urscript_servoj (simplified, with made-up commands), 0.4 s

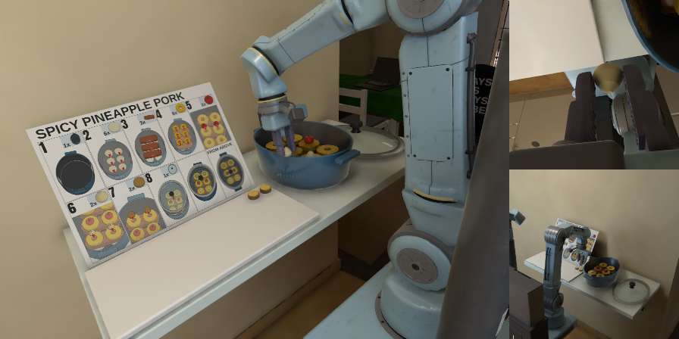R joints -5 1 4 113 -25 91 -19, 380 53 134, -18 0 -98, 1 -100 0, 22. Torso joints 354. Camera -124 479 432, 73 -50 -46, -61 -79 -11
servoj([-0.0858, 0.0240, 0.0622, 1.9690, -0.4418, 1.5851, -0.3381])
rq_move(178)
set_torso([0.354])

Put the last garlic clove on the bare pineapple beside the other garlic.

servoj([0.0459, 0.0394, -0.0582, 1.9039, -0.5149, 1.6520, -0.6040])
rq_move(191)
